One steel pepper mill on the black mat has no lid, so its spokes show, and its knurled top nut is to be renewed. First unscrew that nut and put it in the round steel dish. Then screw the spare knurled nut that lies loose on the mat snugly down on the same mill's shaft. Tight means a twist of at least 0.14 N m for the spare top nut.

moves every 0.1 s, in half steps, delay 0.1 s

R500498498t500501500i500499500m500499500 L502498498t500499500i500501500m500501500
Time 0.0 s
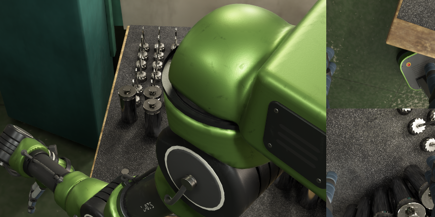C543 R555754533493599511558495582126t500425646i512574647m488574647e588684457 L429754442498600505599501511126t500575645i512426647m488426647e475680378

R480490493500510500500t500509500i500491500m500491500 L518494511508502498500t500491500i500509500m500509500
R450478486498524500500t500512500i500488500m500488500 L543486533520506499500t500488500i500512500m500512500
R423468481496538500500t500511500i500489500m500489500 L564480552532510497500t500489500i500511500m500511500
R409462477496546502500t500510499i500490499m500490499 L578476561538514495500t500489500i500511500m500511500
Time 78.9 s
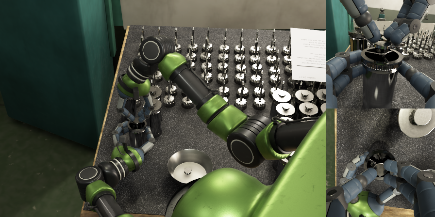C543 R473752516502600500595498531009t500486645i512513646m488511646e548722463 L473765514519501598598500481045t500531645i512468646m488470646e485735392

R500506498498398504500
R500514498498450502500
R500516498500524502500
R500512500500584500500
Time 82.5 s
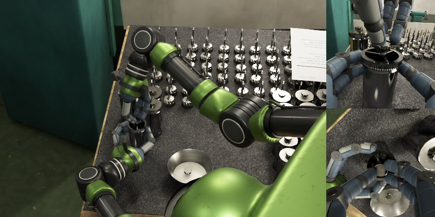C543 R473753516500600500559500581009t500487645i512513646m488513647e543713469 L473765514519501598598500481045t500531645i512468646m488470646e485735392

R502510502500624500500t500499501
R502508504500644500500
R500508504500650500500t500498501
R500508502500644502500
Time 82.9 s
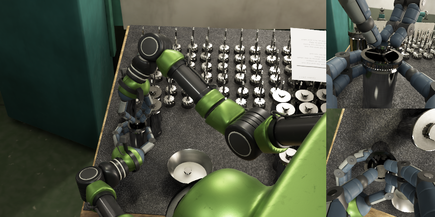C543 R473753516501600500596499529009t500487645i512513646m488513647e548724462 L473765514519501598598500481045t500531645i512468646m488470646e485735392

R500508502502606504500 Li500524493
R500508502502562504500m500500499
Rm500499499
hold
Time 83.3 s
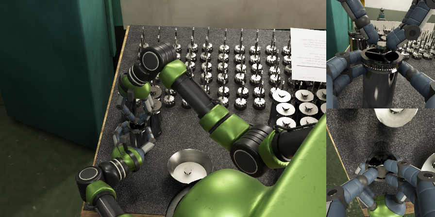C543 R473754516500600500597500476010t500487645i512513646m488514647e550728457 L473765514519501598598500481045t500531645i512468646m488470646e485735392

Rt500497501i500499500
hold
R500500500t500498501m500497500
R500490500
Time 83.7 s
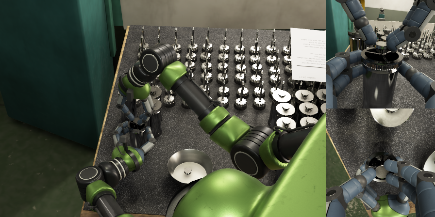C543 R473754516500600500596500473012t500484646i512513646m488515646e550728457 L473765514519501598598500481045t500531645i512468646m488470646e485735392

R500486500500476500500t500500501m500496500
R500488498500432500500t500501500
R502492498500390500500t500502499
R502494498500366500500m500499500
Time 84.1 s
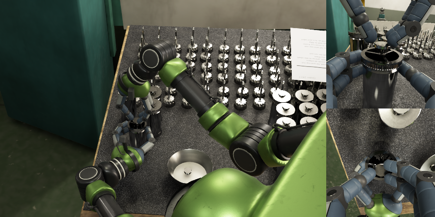C543 R473753516501600500600499493011t500484646i512513646m488512647e549727458 L473765514519501598598500481045t500531645i512468646m488470646e485735392

R500496498500356502500m500501500
R500496500500352504500m500502500
R500502498498376504500
R500512498498420502500
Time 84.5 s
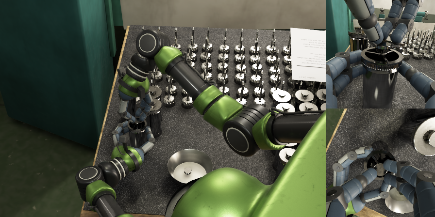C543 R473752516501600501575499566009t500486645i512513646m488512646e545718466 L473765514519501598598500481045t500531645i512468646m488470646e485735392

R500518498498486502500
R500514500500556500500
R502510500500608500500
R502508502500636500500
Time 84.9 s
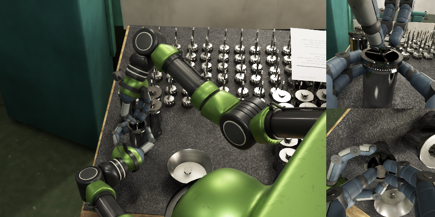C543 R473754516500600500571500570009t500486645i512513646m488513646e544714468 L473765514519501598598500481045t500531645i512468646m488470646e485735392

R500508502500648502500
R500508502500652502500
R500502502502628502500t500500501
R500492502502582502500t500499501
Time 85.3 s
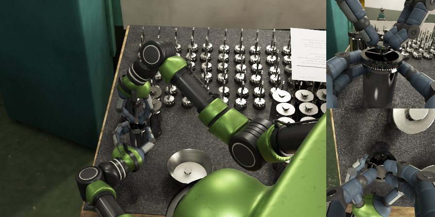C543 R473754516501600499600499490009t500486645i512513646m488513646e549727459 L473765514519501598598500481045t500531645i512468646m488470646e485735392

R500488502502516502500
R500490500502448502500t500499501
R502492500500396500500
R500494498500366502500
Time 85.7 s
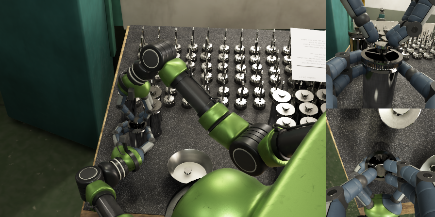C543 R473753516501600500600499493010t500485646i512513646m488513646e549727458 L473765514519501598598500481045t500531645i512468646m488470646e485735392

R500494498500356502500t500501499
R500496498500352502500
R500502498498376502500
R500512498498420502500
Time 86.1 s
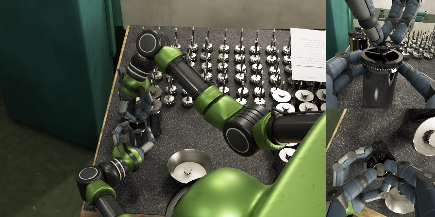C543 R473752516501600501569499572009t500486645i512513646m488513646e544715468 L473765514519501598598500481045t500531645i512468646m488470646e485735392

R500516498498486502500
R500514500500556502500
R502510502500608500500t500499501
R502510502500636500500
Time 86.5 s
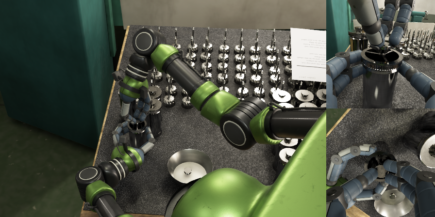C543 R473754516500600500577499564009t500487645i512513646m488513646e545717467 L473765514519501598598500481045t500531645i512468646m488470646e485735392

R502508502500648500500
R500508502500652502500t500498501
R500508502502628502500
R500508502502582504500t500498502m500499500
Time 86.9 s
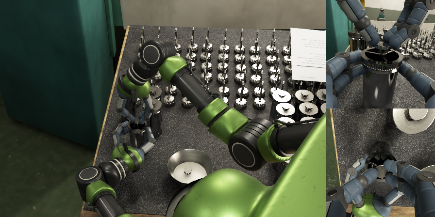C543 R473754516501600499600499499009t500487645i512513646m488514647e549725461 L473765514519501598598500481045t500531645i512468646m488470646e485735392

Rt500497502
R500508502502516502500
hold
Rt500496502m500498500
